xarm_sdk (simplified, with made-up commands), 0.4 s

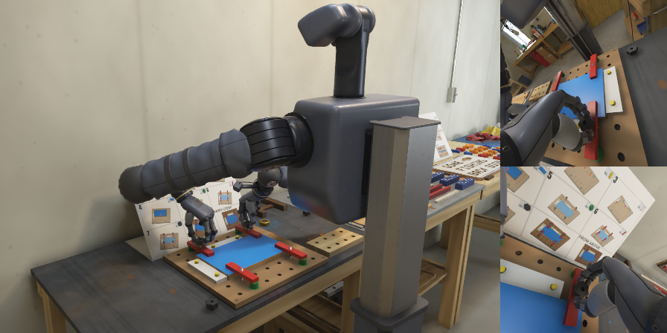R 473 -2 54, 0 1 -100, 100 -9 0, 25, tips 14 26 124, 24 66 125, 5 66 124, -10 42 56, -22 42 51. L 447 196 55, 0 -1 -100, 83 56 -1, 25, tips 15 -26 124, 24 -66 125, 6 -66 125, -10 -42 56, -22 -42 51. Base. Camera -647 763 628, 79 -55 -26, -57 -82 0
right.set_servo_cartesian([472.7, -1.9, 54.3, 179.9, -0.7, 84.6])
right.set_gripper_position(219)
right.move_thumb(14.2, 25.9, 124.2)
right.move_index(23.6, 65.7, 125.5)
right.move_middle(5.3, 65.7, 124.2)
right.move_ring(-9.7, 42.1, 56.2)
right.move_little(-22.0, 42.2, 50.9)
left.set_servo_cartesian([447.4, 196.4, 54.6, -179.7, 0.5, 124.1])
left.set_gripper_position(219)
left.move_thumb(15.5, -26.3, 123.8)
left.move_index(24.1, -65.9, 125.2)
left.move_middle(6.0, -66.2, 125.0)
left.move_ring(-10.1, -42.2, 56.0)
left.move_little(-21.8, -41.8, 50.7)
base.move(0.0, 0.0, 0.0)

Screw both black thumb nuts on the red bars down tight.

right.set_servo_cartesian([472.9, -2.0, 55.2, 179.8, -0.2, 72.4])
right.set_gripper_position(86)
right.move_thumb(17.2, 44.8, 118.6)
right.move_index(22.2, 55.9, 122.6)
right.move_middle(5.4, 59.4, 121.7)
right.move_ring(-10.7, 43.0, 55.3)
right.move_little(-21.5, 41.4, 51.5)
left.set_servo_cartesian([447.3, 196.0, 54.3, -180.1, 0.0, 112.0])
left.set_gripper_position(86)
left.move_thumb(16.4, -45.2, 118.6)
left.move_index(22.7, -58.1, 123.0)
left.move_middle(5.7, -57.5, 122.1)
left.move_ring(-10.2, -42.5, 55.8)
left.move_little(-21.4, -41.8, 50.6)
base.move(0.2, 0.0, 0.0)
